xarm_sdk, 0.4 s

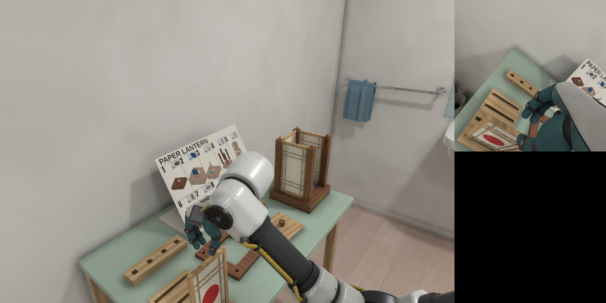R 551 -297 264, 0 0 -100, 94 -35 0, 22, tips 16 28 125, 24 65 125, 6 66 126, -10 40 66, -21 39 59. Base. Camera 311 144 714, 34 -84 -43, -93 -36 -4
arm.set_servo_cartesian([550.8, -296.5, 263.5, 179.9, 0.2, 69.3])
arm.set_gripper_position(196)
arm.move_thumb(15.6, 28.3, 124.5)
arm.move_index(23.8, 65.3, 125.3)
arm.move_middle(6.0, 65.6, 125.5)
arm.move_ring(-9.9, 40.2, 66.0)
arm.move_little(-21.3, 38.9, 59.3)
base.move(0.0, 0.0, 0.0)

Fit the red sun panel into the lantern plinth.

arm.set_servo_cartesian([548.9, -293.7, 255.1, 180.0, 0.1, 70.7])
arm.move_thumb(15.5, 28.4, 124.5)
arm.move_index(24.2, 65.6, 125.3)
arm.move_middle(6.0, 65.5, 125.5)
arm.move_ring(-10.0, 40.3, 65.3)
arm.move_little(-21.0, 39.1, 58.6)
base.move(0.1, -0.1, 0.0)
